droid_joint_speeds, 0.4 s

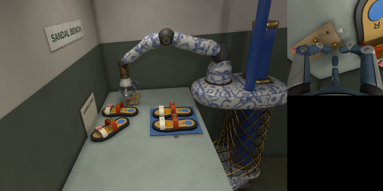R joints -4 62 -19 64 19 57 -46, 653 -61 57, -1 0 -100, 87 50 -1, 26, tips 0 -21 132, 18 10 132, -18 11 133. Torso joints 571. Base. Camera 447 1107 638, 7 -89 -44, -100 -4 -9

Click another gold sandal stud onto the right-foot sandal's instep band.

[0.01, 0.02, 0.00, -0.01, 0.01, -0.02, 0.00, 0.82, 0.000, 0.000, 0.000, 0.000, 0.000, 0.000, 0.000, 0.000, 0.000, 0.000, 0.000, 0.000, 0.000]
